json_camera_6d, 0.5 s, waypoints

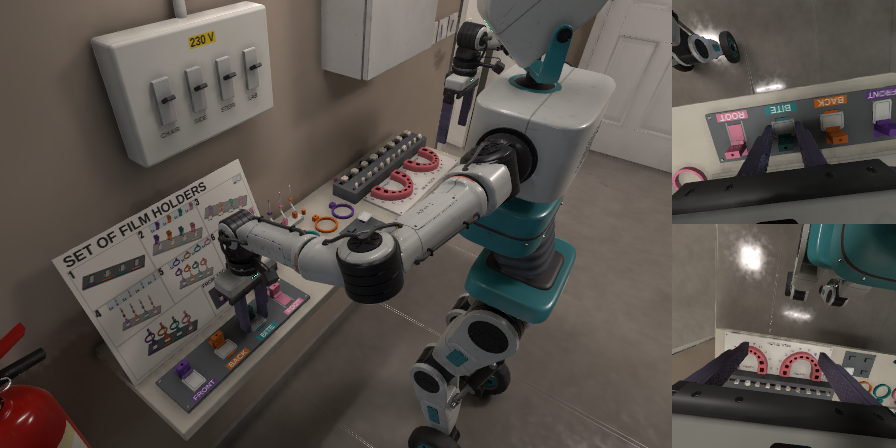R 339 -274 1256, -2 78 63, -59 50 -63, 128. L -182 211 963, -1 78 63, -60 50 -63, 40. Base. Camera 795, 2 -78 -63
{"right": {"position": [0.339, -0.274, 1.256], "rotation": [0.805, 0.383, -0.452, -0.592, 0.500, -0.632], "gripper": 0.128}, "left": {"position": [-0.182, 0.211, 0.963], "rotation": [0.798, 0.386, -0.462, -0.602, 0.496, -0.625], "gripper": 0.040}, "base": [0.000, 0.000, 0.000]}

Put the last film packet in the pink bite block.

{"right": {"position": [0.339, -0.274, 1.255], "rotation": [0.806, 0.386, -0.449, -0.592, 0.500, -0.632], "gripper": 0.128}, "left": {"position": [-0.178, 0.197, 0.953], "rotation": [0.804, 0.379, -0.458, -0.595, 0.499, -0.630], "gripper": 0.055}, "base": [-0.001, 0.000, 0.000]}
